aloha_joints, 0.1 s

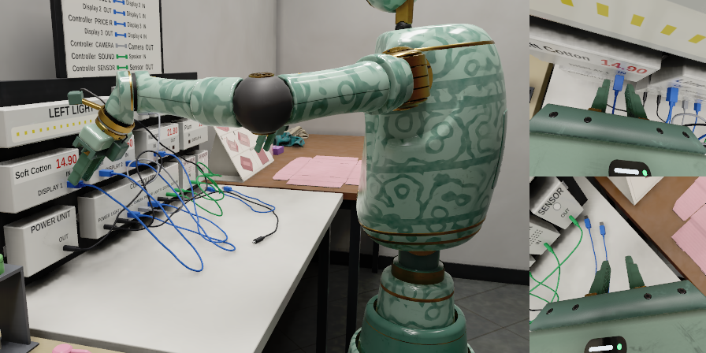R joints 89 61 -90 122 87 -105 127, 489 -310 157, 41 -24 -88, -51 -86 -1, 28. L joints 86 57 -78 82 85 -69 48, 658 394 203, 61 0 -79, 0 -100 0, 28. Torso joints 332. Base. Camera 36 1252 425, 27 -94 -22, -96 -27 0
[1.509, 0.989, -1.364, 1.428, 1.492, -1.198, 0.841, 0.25, 1.546, 1.058, -1.571, 2.126, 1.525, -1.837, 2.219, 0.25, 0.332, 0.000, 0.000, 0.000]

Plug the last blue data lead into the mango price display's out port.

[1.537, 1.082, -1.345, 1.572, 1.563, -1.266, 0.843, 0.25, 1.498, 0.974, -1.562, 1.937, 1.448, -1.761, 2.145, 0.25, 0.332, 0.000, 0.000, 0.000]
